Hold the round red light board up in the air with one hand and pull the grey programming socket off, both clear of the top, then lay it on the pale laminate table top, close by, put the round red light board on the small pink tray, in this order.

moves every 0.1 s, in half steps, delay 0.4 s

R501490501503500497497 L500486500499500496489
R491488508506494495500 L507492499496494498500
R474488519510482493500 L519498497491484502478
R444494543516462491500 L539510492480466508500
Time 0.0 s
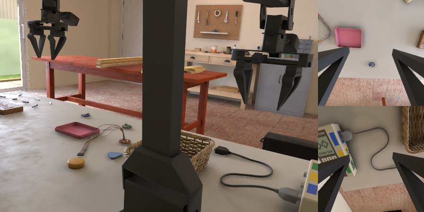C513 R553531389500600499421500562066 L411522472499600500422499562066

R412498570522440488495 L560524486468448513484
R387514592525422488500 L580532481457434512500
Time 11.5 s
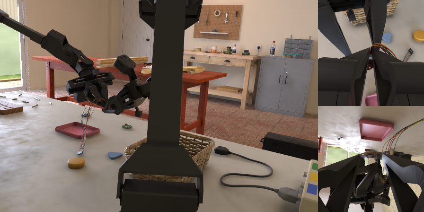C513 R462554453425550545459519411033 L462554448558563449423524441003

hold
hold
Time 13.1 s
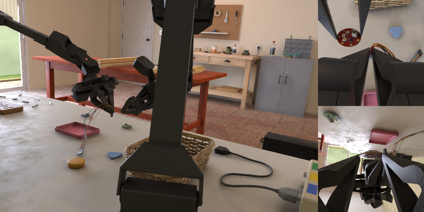C513 R479554457426550544460520411033 L469562450553578466433513426003

L510536496
L509518498
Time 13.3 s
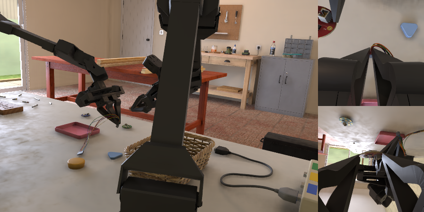C513 R483553460426550545460520411033 L472568450548583472438510422003

L509510498
L506512497501500499500
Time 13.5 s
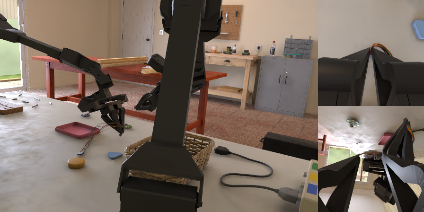C513 R486552462426551544460520411033 L474576450544587477442508419003

hold
hold
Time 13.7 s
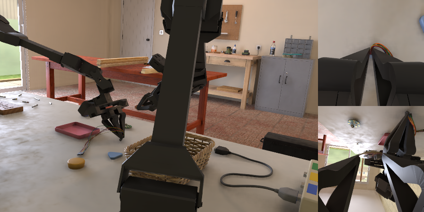C513 R486552462426551544460520411033 L474577450544587478442508419003

hold
hold
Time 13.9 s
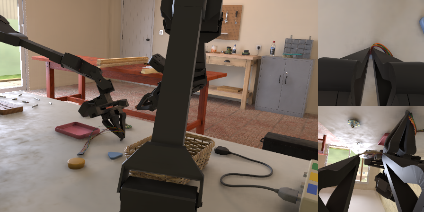C513 R486553462426551544460520411033 L475577450544587477442508419003

hold
hold
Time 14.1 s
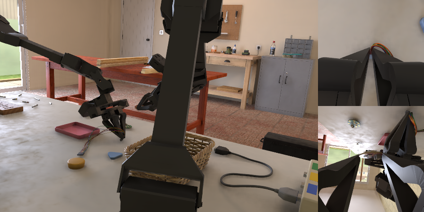C513 R486552462426551544460520411033 L475577449545587478442509419003

hold
L503510500501500501512
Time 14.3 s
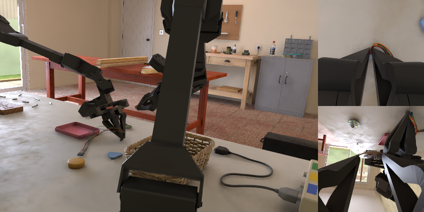C513 R486552462426551544460520411033 L475577449545587478442509419003

hold
hold
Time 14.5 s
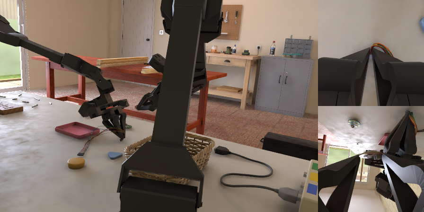C513 R486552462426551544460520411033 L475577449545587478442509419003

hold
L504496499
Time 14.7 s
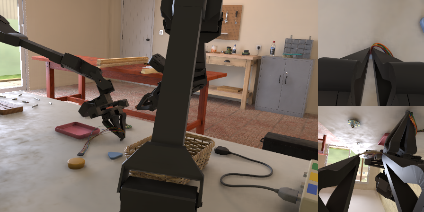C513 R486552462426551544460520411033 L475577449545587478442509419003

L501472501499500496500
L500434506498500491500
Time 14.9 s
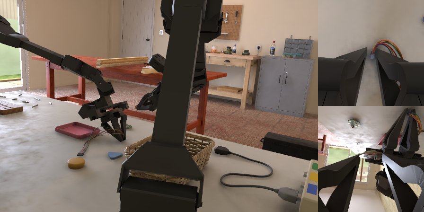C513 R486552462426551544460520411033 L475579450544587478442508419015

L490404512
L479380522498500489505
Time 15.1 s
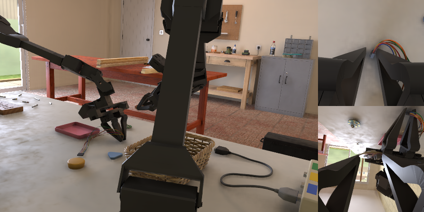C513 R486552462426551544460520411033 L475579450544587478442508419015

R491478505503504500500 L474358531
R471468504503508497500 L468350542498500486514
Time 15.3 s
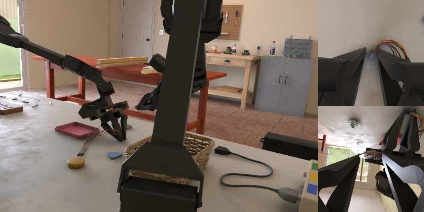C513 R486552462426551544460520411033 L475579450544587478442508419015

R436468507498518491500 L462350559
R398468509494526487500 L458348579
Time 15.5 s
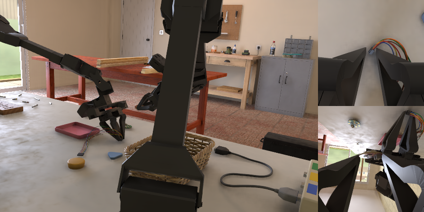C513 R486552462426551544460520411033 L473578450542588478442507419015

R366464514489534483500 L456346594501498489500
R346468516487538482500 L458342606
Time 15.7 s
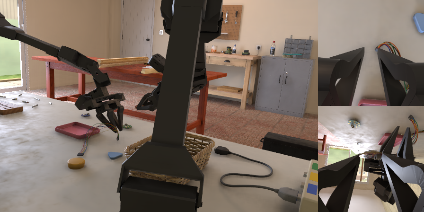C513 R486553462427551545459520411033 L470571452543587477442508419024

R339484517482538484500 L458340608502498487500
R341504515481538485500 L458344606
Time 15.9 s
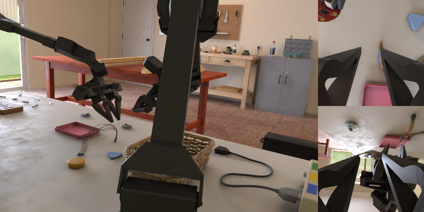C513 R482555463430555546455517412033 L467564457544587477442508419029

R353516517482534486500 L466354593
R368540515482530489500 L474370572503500486500
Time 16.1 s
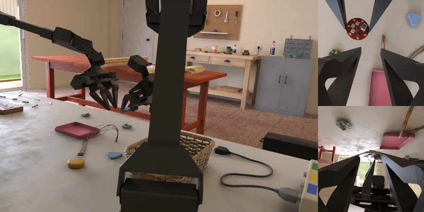C513 R472556464438561549447513416033 L464556464544587477442508419029

R393552513486522491500 L482394549
R422548512493514493500
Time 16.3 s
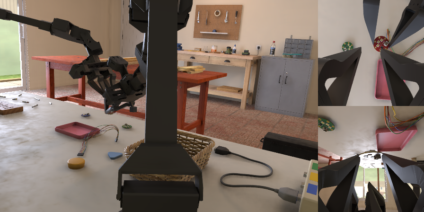C513 R456558464448569550436507424033 L459547474543587477442508419029

R451546509497508494500
R474544504500504497500
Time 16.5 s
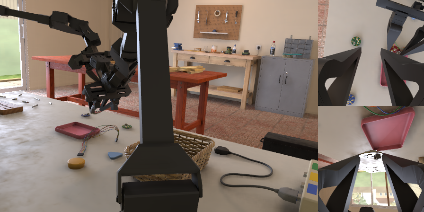C513 R448561465454573550430505429033 L457542480544587477442508419029

R487536504
R494522505 L501436501
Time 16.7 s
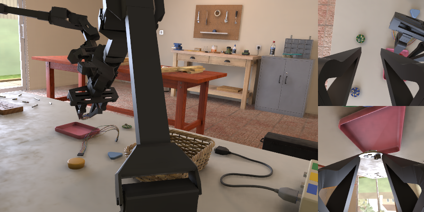C513 R440566465459577549425502433033 L456538483544587478442508419029

R496512504
hold
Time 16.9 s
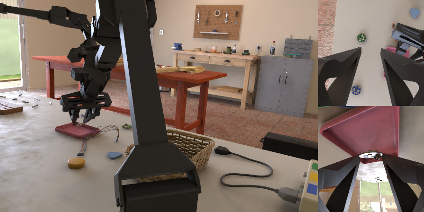C513 R437571465462579548424503435033 L456538484544587478442508419029

hold
hold
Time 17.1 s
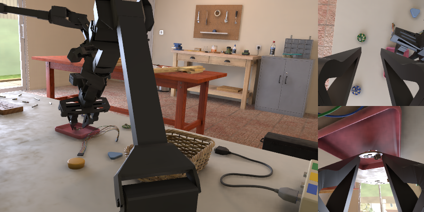C513 R436575465462579548424503435033 L456538484544587478442508419029

hold
hold
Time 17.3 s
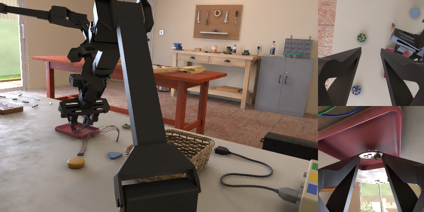C513 R436575466462578549424503435033 L456538484544587478442508419029

hold
hold
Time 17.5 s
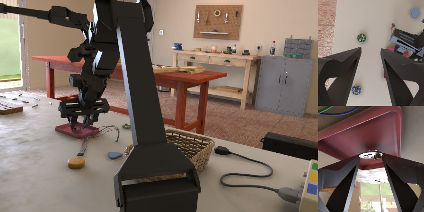C513 R436575466462578550424503436033 L456538484544587478442508419029

R497506497499500499510
R497506497499500499507
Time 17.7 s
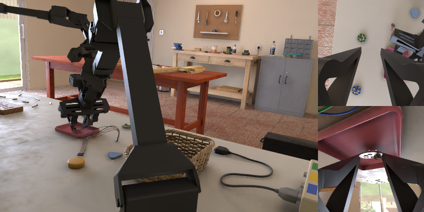C513 R436575466462578550424503436033 L456537484544587478442508419029

hold
hold
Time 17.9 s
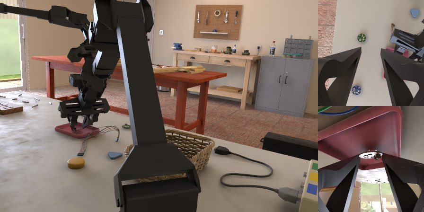C513 R436575466462578550424503436033 L456537484544587478442508419029

R497494500
R496466504503500503500
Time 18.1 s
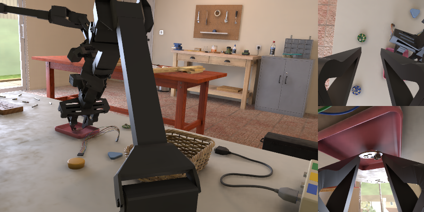C513 R436576466462578549424503436040 L456537484544587478442508419029

R495430507507500505504
R509408495
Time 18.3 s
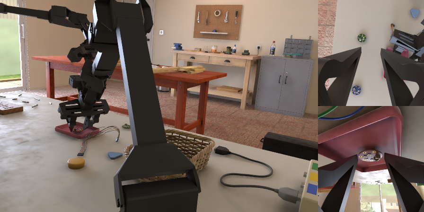C513 R436576466462578549424504436040 L456537484544587478442508419029

R524386478
R542366457
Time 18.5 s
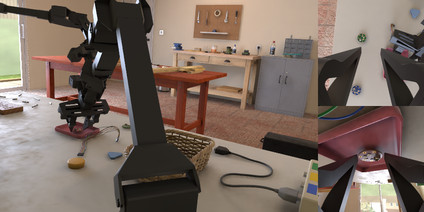C513 R436576466462578549424504436040 L456537484544587478442508419029

R552360439
R550372436
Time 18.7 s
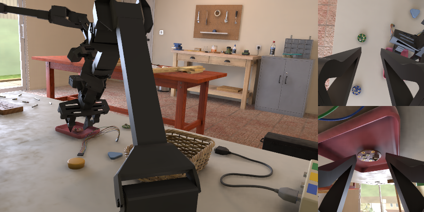C513 R436575465462579548424503435044 L456537484544587478442508419029

R541388447510500505503
R526414466
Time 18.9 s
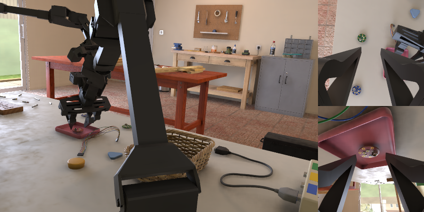C513 R438572463462579548424503435044 L456537484544587478442508419029

R515434484
hold
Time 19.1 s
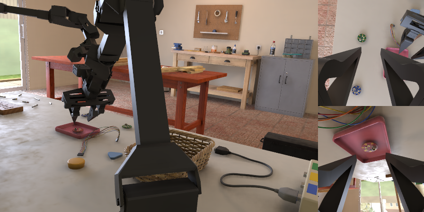C513 R443563456462579548424503435044 L456537484544587478442508419029

hold
hold
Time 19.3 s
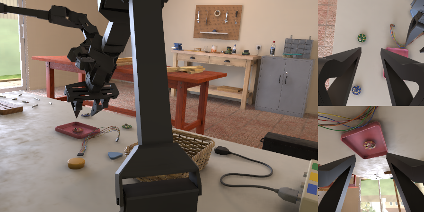C513 R445559453462579548424503435047 L456537484544587478442508419029

hold
hold
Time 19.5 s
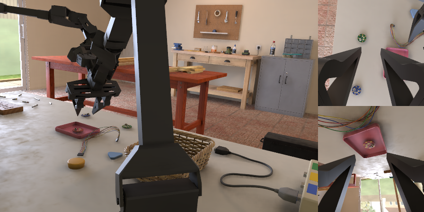C513 R446558452461579548424503435047 L456537484544587478442508419029

hold
hold
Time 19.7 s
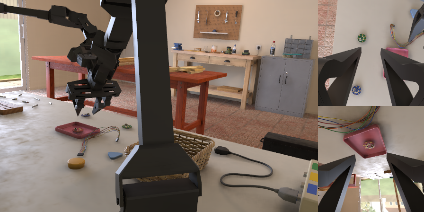C513 R446558452462579548424502435047 L456537484544587478442508419029

hold
hold
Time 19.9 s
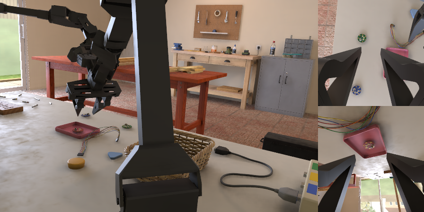C513 R446558452462579548424502435047 L456537484544587478442508419029

hold
hold
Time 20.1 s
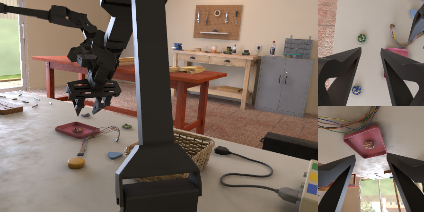C513 R446558452462579548424502435047 L456537484544587478442509419029

hold
hold
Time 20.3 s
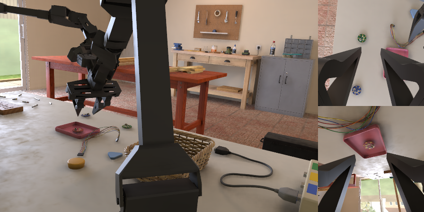C513 R446558452462579548424502435047 L456537484544587478442509419029

done
